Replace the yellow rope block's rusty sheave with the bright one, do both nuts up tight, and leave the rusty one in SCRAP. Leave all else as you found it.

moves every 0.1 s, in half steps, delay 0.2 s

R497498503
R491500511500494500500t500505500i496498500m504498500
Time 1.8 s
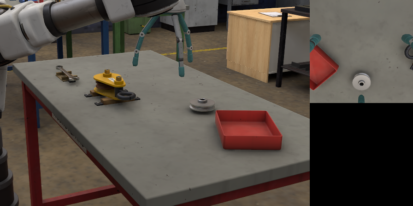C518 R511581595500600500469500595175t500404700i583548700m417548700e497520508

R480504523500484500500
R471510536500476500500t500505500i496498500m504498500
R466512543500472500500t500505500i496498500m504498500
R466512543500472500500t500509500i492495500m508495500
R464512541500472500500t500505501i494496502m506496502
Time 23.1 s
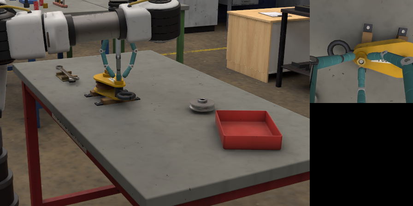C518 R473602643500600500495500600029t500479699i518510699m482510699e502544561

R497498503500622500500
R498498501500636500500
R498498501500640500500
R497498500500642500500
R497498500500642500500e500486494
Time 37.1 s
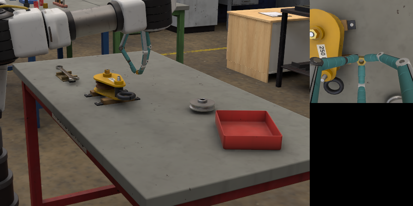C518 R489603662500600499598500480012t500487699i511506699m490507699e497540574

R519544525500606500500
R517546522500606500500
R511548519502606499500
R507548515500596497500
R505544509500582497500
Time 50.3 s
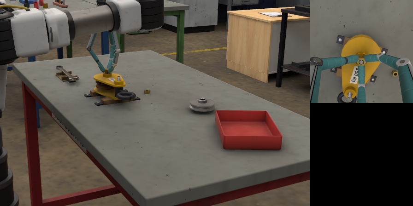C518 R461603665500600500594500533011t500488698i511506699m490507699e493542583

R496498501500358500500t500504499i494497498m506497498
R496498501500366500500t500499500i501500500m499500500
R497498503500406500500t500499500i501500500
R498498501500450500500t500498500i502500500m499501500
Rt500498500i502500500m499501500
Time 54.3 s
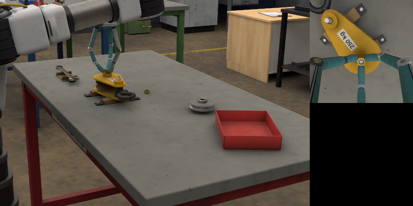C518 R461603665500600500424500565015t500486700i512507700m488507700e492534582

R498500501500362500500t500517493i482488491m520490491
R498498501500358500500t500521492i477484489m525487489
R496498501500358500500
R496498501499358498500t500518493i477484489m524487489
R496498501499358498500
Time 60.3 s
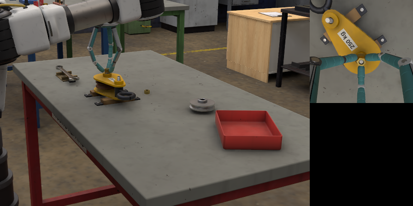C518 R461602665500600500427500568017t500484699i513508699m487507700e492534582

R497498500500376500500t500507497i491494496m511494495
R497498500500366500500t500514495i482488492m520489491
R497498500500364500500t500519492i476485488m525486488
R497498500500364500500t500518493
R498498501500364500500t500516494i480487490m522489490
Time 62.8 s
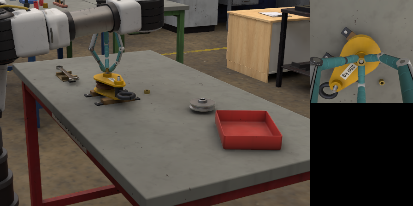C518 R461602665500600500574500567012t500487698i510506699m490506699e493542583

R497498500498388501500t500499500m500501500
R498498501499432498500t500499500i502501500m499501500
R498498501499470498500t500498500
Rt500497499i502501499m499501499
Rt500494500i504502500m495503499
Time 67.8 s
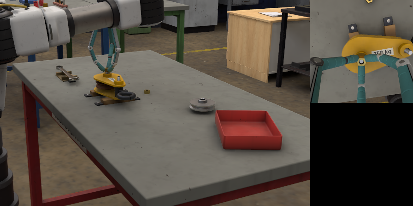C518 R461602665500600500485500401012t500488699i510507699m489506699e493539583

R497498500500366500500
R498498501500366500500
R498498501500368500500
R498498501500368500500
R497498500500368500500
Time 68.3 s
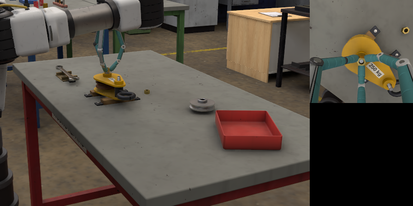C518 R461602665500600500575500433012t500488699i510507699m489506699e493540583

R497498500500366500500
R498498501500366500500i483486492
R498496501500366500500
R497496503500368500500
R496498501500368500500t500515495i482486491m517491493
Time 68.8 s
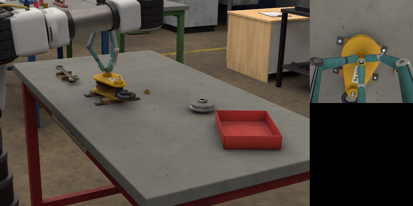C518 R461602665500600500597500525012t500488699i511506699m489506699e493541583

R496498501500366500500t500514495i483487492m516492493
R497498500500366500500t500515495i482486491m517491493
R497498500500374500500t500513496i483487492m516492494
R497498500500410500500t500515495i480486491m518490493
Rt500517494i477485489m520489491
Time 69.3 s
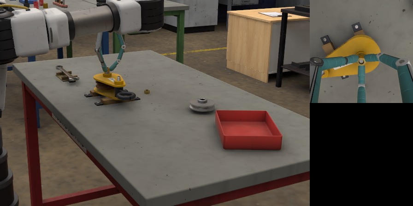C518 R461602665500600500532500595012t500488699i511506700m490507699e493542583

Rt500515495i479486491m517490493
Rt500513496i482488492m514491494
hold
hold
R497492503t500512496i484489493m513492495
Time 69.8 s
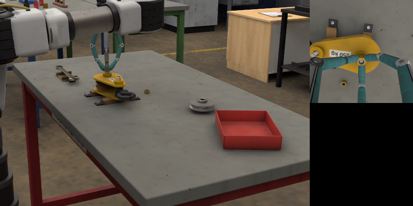C518 R461602665500600500493500600012t500488699i511506700m490507699e493542583

R497486503t500511497i485490494m511493496
R496476501t500510497i486491494m510494496
R494470500499504498500t500509497i487491494m509494496
R482466500500520500500i488492495
R463470503500538500500m508494497e489472512
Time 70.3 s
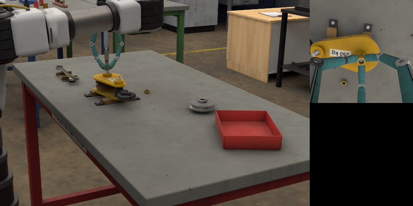C518 R461600666500600500494500600012t500487699i511506700m490507699e493541583

R439484506500562500500m508495497e485466516
R420504506500578500500t501509498m507495497e480472526
R409522505500590500500
R406534505500594500500t501509497i486491494m509494496
R410546504500598500500t501511496i485491494m510493496
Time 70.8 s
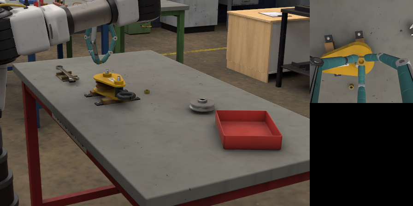C518 R453596666500600500525500597012t500487699i511506700m490507699e490535586

R413554504500598500500t501512496i484490493m512492495
R423564503500598500500t501512496
R433570502500594500500t501511496
R450570504501586502500t501511496
R464564502501572502500
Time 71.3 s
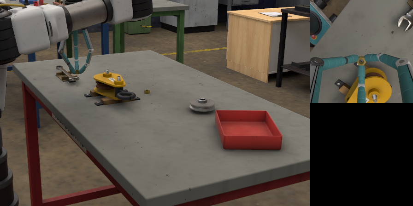C518 R434606667501600500582500557012t500487699i511506700m490506699e485537594

R479552500501554502500
R490540501500538500500t501508498i489493496m506495498
R496530498500522500500t501508498
R497520500500512500500t501506498i491494496m505496498
R499514498t500502499i497498499m502499499
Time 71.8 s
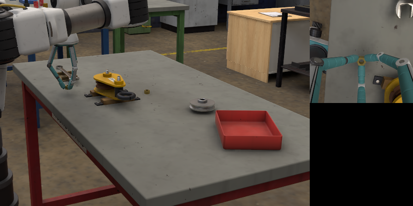C518 R427619667500600500599500511012t500487699i511506700m490506699e482542598

R499508498t500500499i501500500m500500499
Rt500499500m499501500
Rt500498500i502501500m499501500
Rt500498500i502501500m498501500
Rt500495500i506503500m495503500
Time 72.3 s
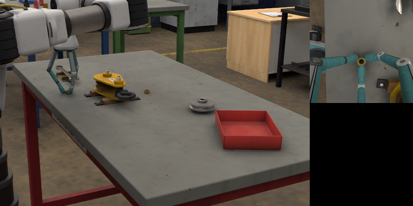C518 R427623667500600500600500505015t500486699i513507700m488507699e482544598

Rt500491500i508505499m492504500
hold
Rt500499500i500501500m499500500
R498488501500498500500t500498500i501501500m498501500
R498474501t500499500i501500500
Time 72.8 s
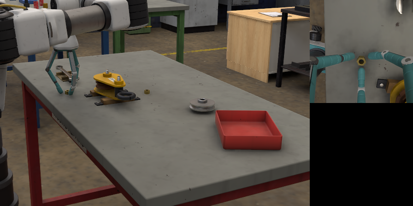C518 R427623667500600500600500505033t500477699i520512699m481511699e482544598

R500456500500490500500t500493500i507503500m493504500
R503446497500480500500t500499500i501500500m499501500
R510442496500472500500t500495500i504503500m495503500
R519442497500468500500i502501500m498501500
R527446495500466500500t500493500i506504500m494503500
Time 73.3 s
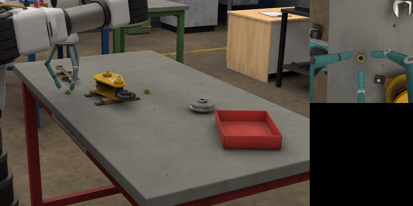C518 R427617667500600500599500511042t500472699i524514699m476514699e482541598

R534450494500466500500t500496500i503502500m497502500
R542458493500466500500t500495500i505503500m495503500
R546462492500466500500t500498500i501501500m499501500
R549468492499466498500t500495500i505503500m495503500
R552472492500466500500t500497500i502501500m498501500
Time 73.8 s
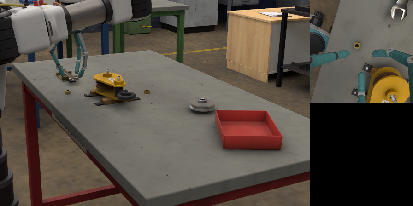C518 R433606666500600500594500535055t500466699i529517700m471517699e485537594

R553478491500466500500t500495500i506503500m495503500
R556484491500466500500t500498500i502501500m498501500
R557490490500466500500t500495500i505503500m495503500
R559494491499466498500t500498500i501501500m498501500
R557498490499466498500t500495500i505503500m495503500
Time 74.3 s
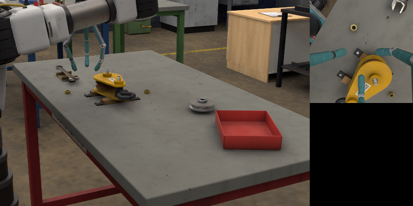C518 R445600664500600500582500557067t500460699i535520699m466520699e489535587

R557502490499466498500t500498500i501501500m499501500
R554512492502466499500t500495500i505503500m495503500
R549524492502468499500t500498500i501500500m499501500
R536532495500474500500t500495500i506503500m495503500
R519536497500484500500t500491500i509505500m491505500
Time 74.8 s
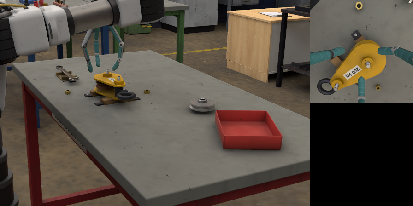C518 R458600662500600500565500576077t500455699i538522699m462522699e493537581

R506534500t500486500i513508500m487507500
R498528501t500483500i515508500m485508500
R496518501t500483500i515509500m485509500
Rt500487500i518510500m488507500
R497510503i515509500
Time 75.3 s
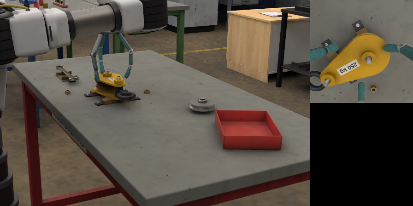C518 R463607662500600501555500584107t500438700i550529699m447530699e495541579

Rt500498500i505503500
R497498500499500498500i498499500
hold
Ri497498500
Rm501500500
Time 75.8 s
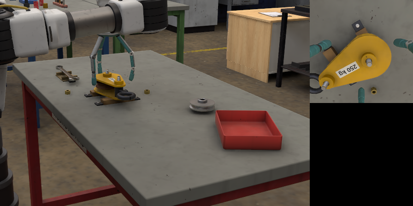C518 R463609662500600500555500583138t500426700i568539699m436537699e495542579

Rt500505500i495497500m504497500
hold
Rt500505500i495497500m505497500
Rt500505500i495497500m505498500
Rt500505500i495497500m505498500
Rt500505500i499500500m505497500
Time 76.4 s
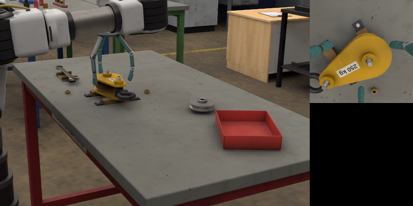C518 R463609662500600500555500584126t500431700i560535699m440534699e495542579

Rt500505500m505497500
Rt500505500m505497500
Rt500505500m505497500
Rt500505500m505497500
Rt500505500m505497500
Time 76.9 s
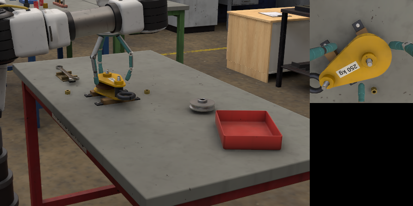C518 R463609662500600500555500584114t500439700i559535699m448530699e495542579

Rt500505500m505497500
Rt500505500m505497500
Rt500505500m504497500
Rt500505500m504497500
Rt500505500m500500501
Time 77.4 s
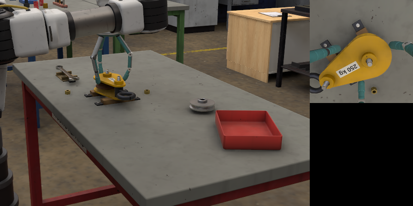C518 R463609662500600500555500584103t500447700i559535699m455526699e495542579

Rt500505500m499500500
Rt500509499i487493501m512493499
Rt500525495i464479498m535480492
Rt500541489i443467490m554469482
Rt500545487i439465486m558466478
R498498501t500544488m557464478
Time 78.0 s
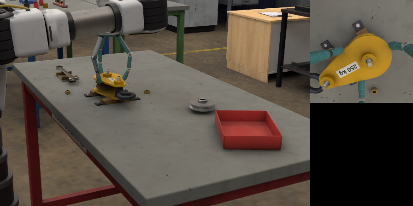C518 R463609662500600500555500584095t500454699i557533700m457526699e495542579

Ri440466487
hold
Rt500543489m557463478
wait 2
R494494502
R491490502499500498500i440468487
R490484504
R491478502m556463479
R494472502
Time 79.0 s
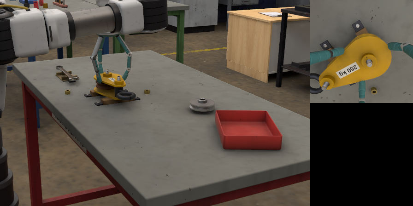C518 R463609662500600500555500583094t500455698i556533700m457526699e495542579

R496466501
R496464501
R496458501
R496460501
R496464501
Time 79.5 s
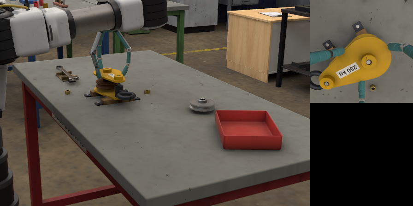C518 R462604662500600500555500584094t500455698i555533700m456526699e494539580

R496472501
R498478501499502498500
R505482503499510498500
R514486507500524500500
R529490512500546500500
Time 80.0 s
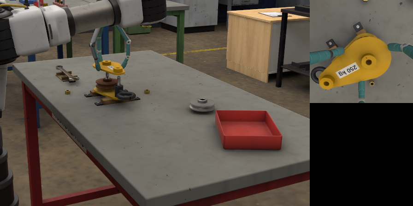C518 R462598662501600500555500583094t500455698i554534700m456526699e494536580

R544494514500566500500
R556496512499578498500
R559496507499582498500
R558496497499582498500
R557494490499582498500
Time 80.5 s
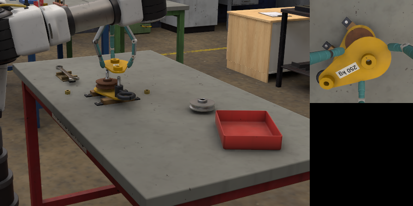C518 R469597664500600500580500559094t500455698i554534700m456526699e494535580

R555494484499582498500
R553494478499582498500
R549494471500582500500t499542489i442468487
R545494463502580499500
R537494463500572500500
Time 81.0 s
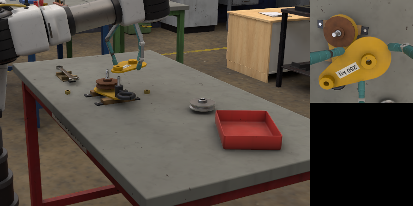C518 R482598662500600499600500502094t500455698i554534700m456526699e496535575

R528494468499558498500
R514494480497536500500
Rt499542490i444468488
hold
R496494501500502500500
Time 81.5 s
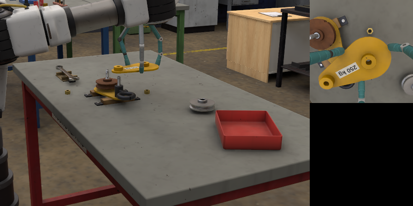C518 R490598655500600499589500455094t500455698i554534700m456526699e499534568

hold
hold
R497496503
R497506503497498500500
R498518501496496498500
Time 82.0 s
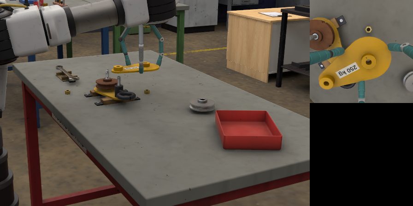C518 R490598655500600499588500452094t500455698i554534700m456526699e499534567

R498528501
R498530501i445469488
R497530500
R497530500
R497526500
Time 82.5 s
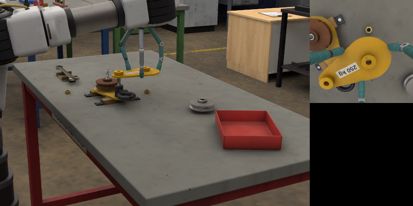C518 R490602655501600498589498454094t500455698i554534700m456526699e499536568

R497522503498500501500
R498516501494500508500
R500512503490500516500
R500506503t499542490i446470489m557464479
hold
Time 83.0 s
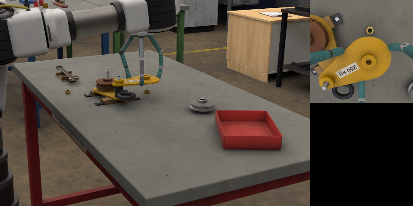C518 R490609655500600497589499454094t500455698i554534700m456526699e499540569

hold
R497494500498500501500
hold
hold
hold
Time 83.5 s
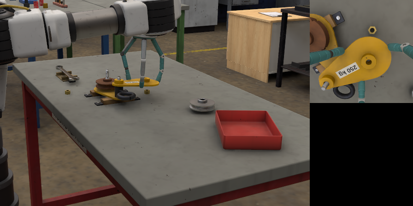C518 R490610655494600494589503454094t500455698i554534700m456526699e499542571

R496498501t499521497i472484498m531481494
Rt500499500i500500501m500500501
Ri501500500m499500500
R498496501t500499500i501501500m499501500
Rt500499500i500501500m499500500
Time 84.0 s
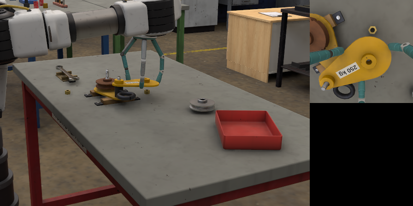C518 R490611655493600493589503454097t500454698i556535700m455527700e499542571

Rt500498500i501501500m499501500
Rt500486500i507503500m493504499
Rt500480501i512505500m488506500
Rt500479501i515507500m485508500
Rt500487501i510504500
Rt500494500i503501499
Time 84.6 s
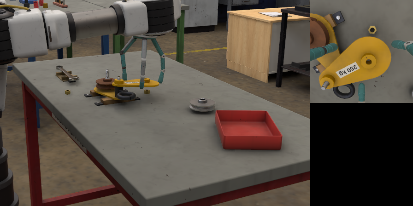C518 R490610655493600493589503454125t500436699i566540700m444533700e499542571

Ri498498500
Ri497498500
Ri497498500
Ri496498500
Ri496498500
Ri496498500
Ri496498500
Ri497498500
hold
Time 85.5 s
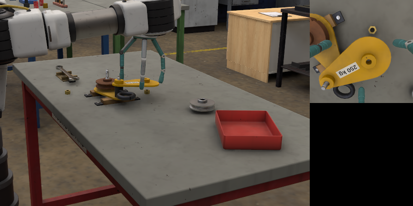C518 R490610655493600493589503454135t500427700i566538700m437537700e499542571

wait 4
R496482501
R496466501500500497500t500503500i498499500m501499500
R488446505t500505501i494496501m505497501
R474434510503500497500t500516501i480488501m519489501
R446434518505500496500t500503500i497498500m502499500
R420444527505500496500t500502499i499499499m501500499
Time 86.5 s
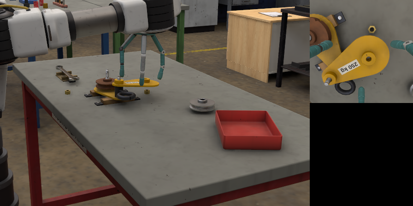C518 R490607655494600493589502454131t500428700i563536700m438536700e498540571

R398468535505500493500t500501499i498499499m501499499
R387494540505500493500t500513500i482490499m517490499e476484545
R392526538506500495500t500501500i499500500m500500499e478500545
R406550532505500496500t500503500i501500500m499501500
R435564522t500501500i501501500m501500500
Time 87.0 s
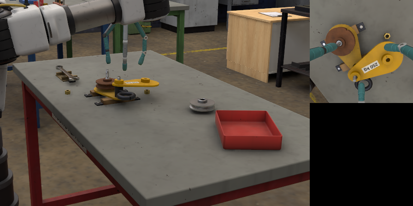C518 R474597661498600497589501454101t500441700i547527700m451528700e495533577

R461568513503500497500t500513499i486492499m516490499
R484558506t500501500i499499500m501499500
R493546501t500501500m497501500
R497532500t500497500i507504500
R497524500
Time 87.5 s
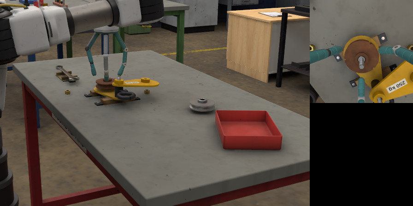C518 R461609666500600499589499454082t500450699i540523699m460523699e492538583

hold
R498504501
hold
hold
Rt500505500i495498500m504498500
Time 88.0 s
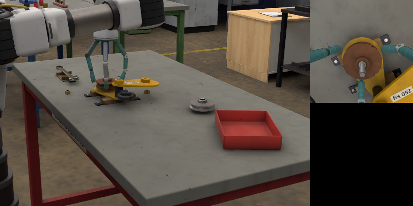C518 R461614666500600500589500454094t500447699i547527699m454526700e493540583

hold
Rt500505500i496497500m504498500
Rt500505500i496497500m504498500
Rt500505500i496497500m504498500
Rt500505500i496498500m504497500
Rt500505500i496498500m504497500
